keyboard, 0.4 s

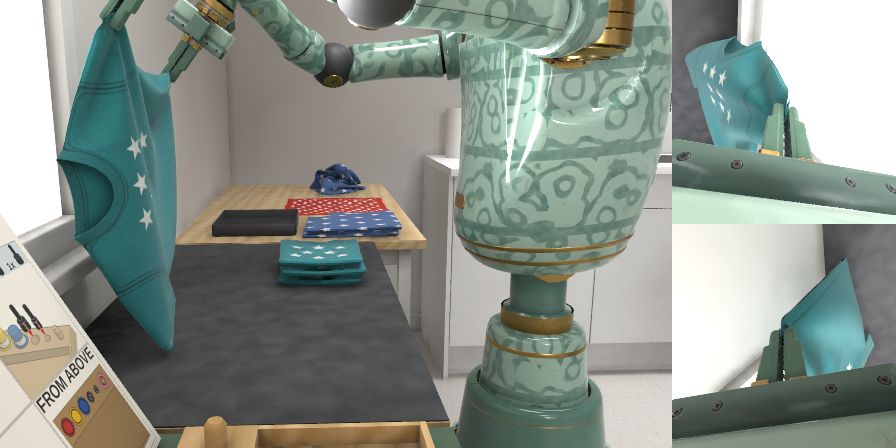R -298 -49 1158, -61 79 -4, 79 61 4, 3. L -286 -107 841, -61 79 -4, -80 -61 2, 4. Base. Camera 1180, 0 20 98, 100 1 0

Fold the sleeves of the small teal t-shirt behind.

R> a6 r18 w1 l3 x3 L> a7 r4 s1 i1 q1 l3 x3
